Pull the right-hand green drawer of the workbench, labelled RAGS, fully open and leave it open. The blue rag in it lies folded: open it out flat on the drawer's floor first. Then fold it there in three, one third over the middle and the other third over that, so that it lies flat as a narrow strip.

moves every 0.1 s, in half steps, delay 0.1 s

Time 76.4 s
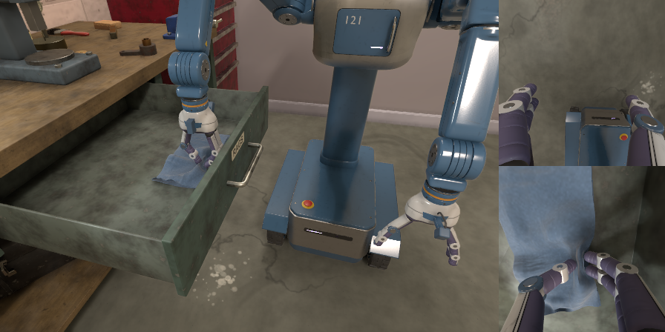C536 R467609414501600500596499473010t500484645i512511647m488512647e484489469 L588636362498600495405499530126t500575645i512426647m488426647e606510412

Rt500504500i500495500m500495500
Rt500505500i500495500m500494500
R499500506500502500500t500505500i500493499m500494499
Rt500505500m500494499
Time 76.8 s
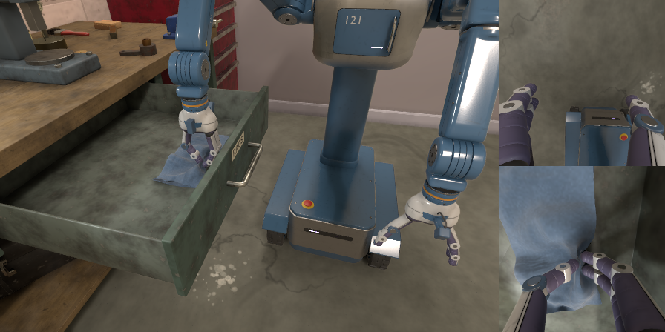C536 R467609414501600500596499473002t500488646i512506647m488507647e484489469 L588636362498600495405499530126t500575645i512426647m488426647e606510412

Rt500501500i500497499m500497500
Rt500505498i500495498m500496499
Rt500509496i500492496m500493497
Rt500511495i500491496m500492496
Ri500491496
hold
R499494506
R499482506
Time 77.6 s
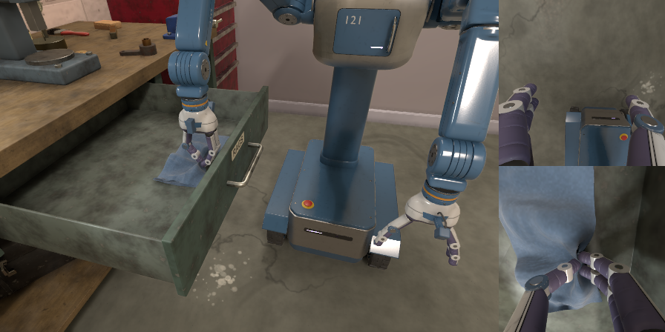C536 R467609414501600500596499472000t500489646i512503647m488503647e484489470 L588636362498600495405499530126t500575645i512426647m488426647e606510412

R495468506
R490456507499500502500 L500496504
R487454509
R487460509501500503500
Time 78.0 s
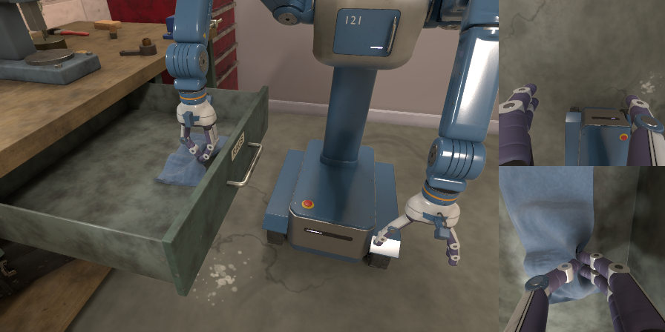C536 R467604414501600499596499472000t500490646i512503647m488503647e484486473 L588636362498600496405499530126t500575645i512426647m488426647e606510412

R490472508
hold
hold
hold
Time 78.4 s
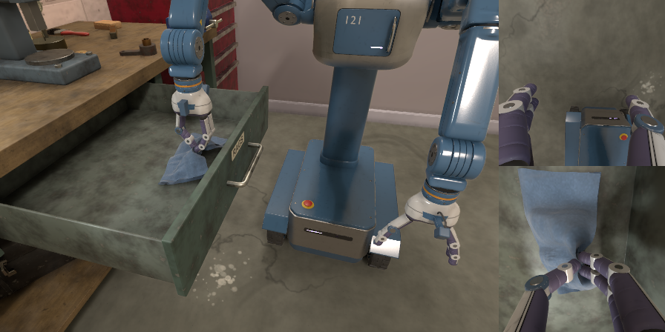C536 R465598415500600500596500472000t500490646i512503647m488503647e483483476 L588636362498600495405499530126t500575645i512426647m488426647e606510412

hold
hold
R499496506
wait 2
R505516504499500497500
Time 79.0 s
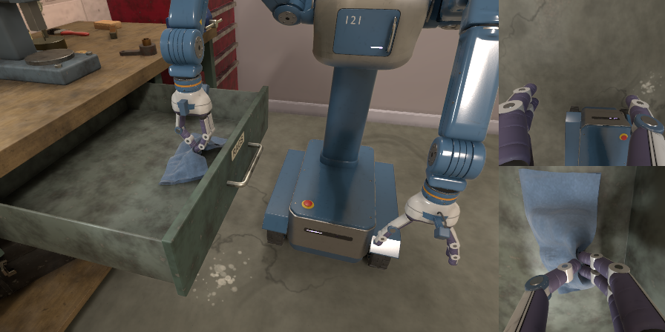C536 R465598415500600500596500472000t500490646i512503647m488503647e483483476 L588636362498600495405499530126t500575645i512426647m488426647e606510412

R510536502499500493500
R510544502499500493500
R506538501498500495500
R505532504
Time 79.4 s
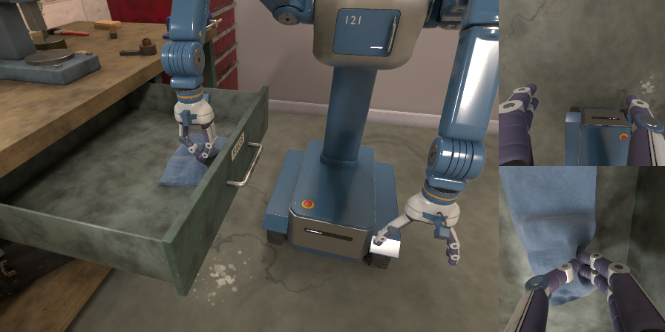C536 R466606414504600499596495473000t500490646i512503647m488503647e482488472 L588636362498600495405499530126t500575645i512426647m488426647e606510412

R502524505
R499512506
hold
hold
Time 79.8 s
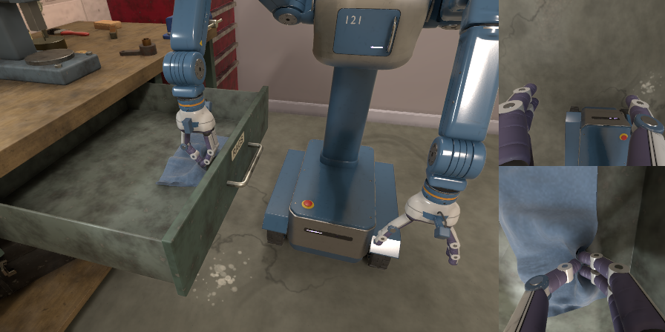C536 R467609414505600499596495473000t500490645i512503647m488503647e482490471 L588636362498600495405499530126t500575645i512426647m488426647e606510412

hold
Rt500509496i500492496m500494497
R497502507t500501499i500502499m500503500
R494502508t500485501i500520501m500520501
Rt500474500i500528500m500529500
R495500506501502503500t500472501i500528500m500529500
R495502506t500476500i500522499m500520499
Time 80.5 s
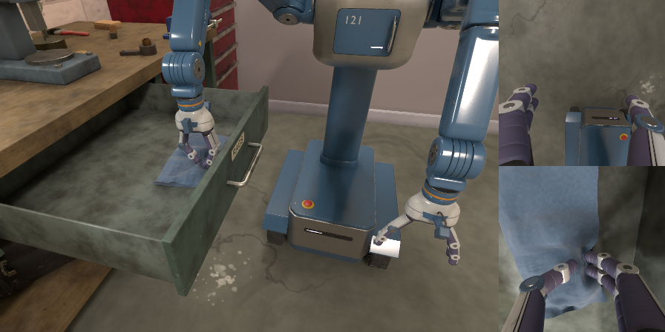C536 R466609415505600498596495473030t500476645i512523647m488524647e482490471 L588636362498600495405499530126t500575645i512426647m488426647e606510412

R495502506t500483499i500510499m500509499
R494502508t500488500i500503500m500502500
R494500508500500500500t500493500
Rt500497500i500499500
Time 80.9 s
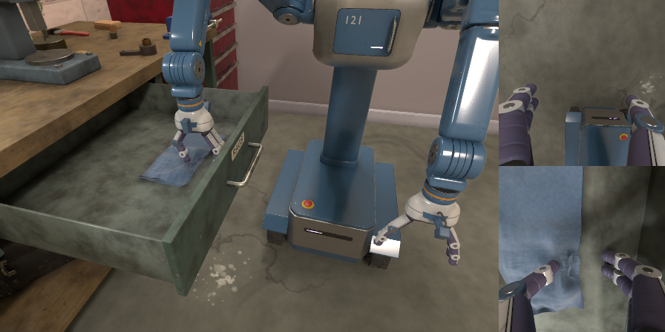C536 R465609415503600499596496472062t500457644i512537647m488537646e481490471 L588636362498600495405499530126t500575645i512426647m488426647e606510412

R497500507t500500501
R494500508t500502501
R494500508502500501500t500503501
Rt500504501
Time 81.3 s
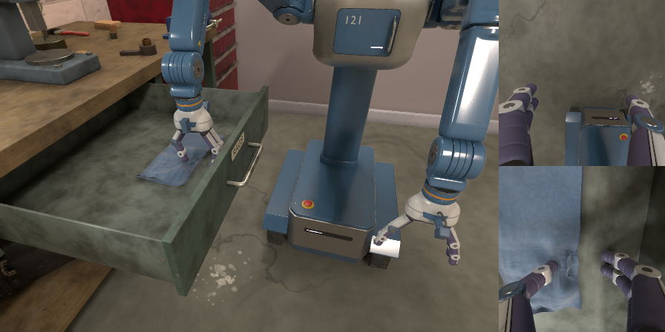C536 R464609415503600499596497472062t500457645i512536647m488536647e481490471 L588636362498600495405499530126t500575645i512426647m488426647e606510412

R497500507t500503501
R495500506500502500500t500504501
Rt500504500
Rt500504500
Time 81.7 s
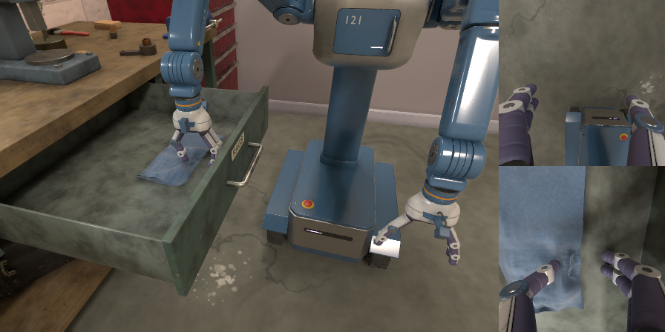C536 R464609415502600499596498472059t500460646i512536647m488536647e481490471 L588636362498600495405499530126t500575645i512426647m488426647e606510412

R499502506500500500500
hold
hold
R500480509t500496500i500506500m500506500
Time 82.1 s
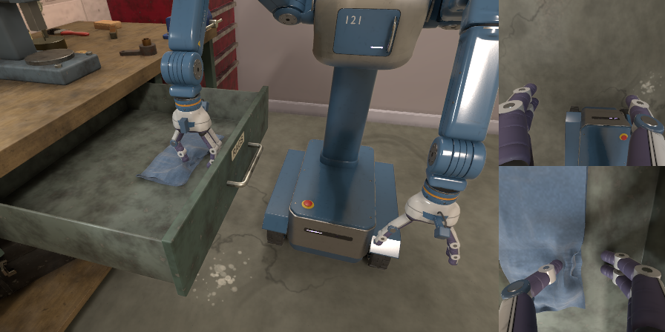C536 R464609415501600499596499472056t500462646i512536647m488536647e481490471 L588636362498600495405499530126t500575645i512426647m488426647e606510412

R501458512t500481500i500518500m500518500
R503446521
R505450533t500488499
R506454545501500503500
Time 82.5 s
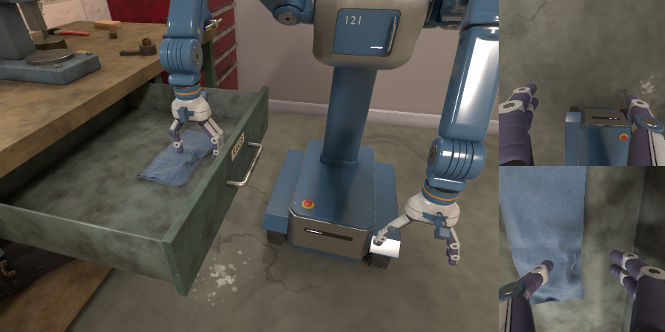C536 R464602417502600499596498472088t500446646i512551647m488551647e481486476 L588636362498600496405499530126t500575645i512426647m488426647e606510412

R506460549
R506462549
R507468543
R504480530504500502500
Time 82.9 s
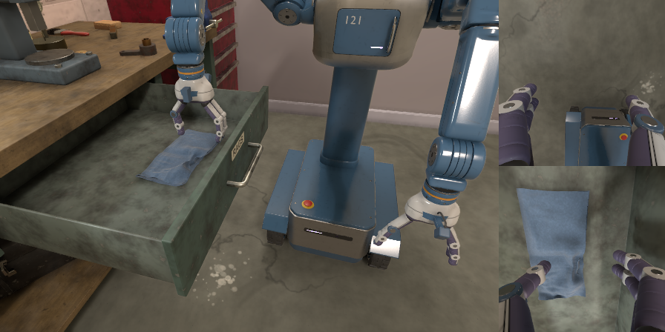C536 R466593426501600499596499472092t500445645i512554647m488554647e477480491 L588636362498600496405499530126t500575645i512426647m488426647e606510412

hold
hold
R499498506
R500498509500502500500t500510501i500494500m500495500
